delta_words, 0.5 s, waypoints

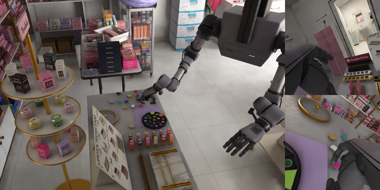R 39 1065 1381, 0 100 -2, -98 0 19, 19, tips 15 23 108, 23 70 110, 5 44 74, -11 40 66, -27 38 59. L 386 790 730, -53 84 -13, 63 49 59, 96, tips 15 12 123, 26 -105 124, 5 -106 125, -16 -106 122, -40 -102 103. Base. Camera 1102, 0 58 81, 100 0 0

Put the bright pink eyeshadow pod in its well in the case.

R left 33 down 16 away 36 tipaway 1 cw 15 close 1t501500500i500500500m500500500r500500500l500500500 L right 0 tipaway 0 B500500500
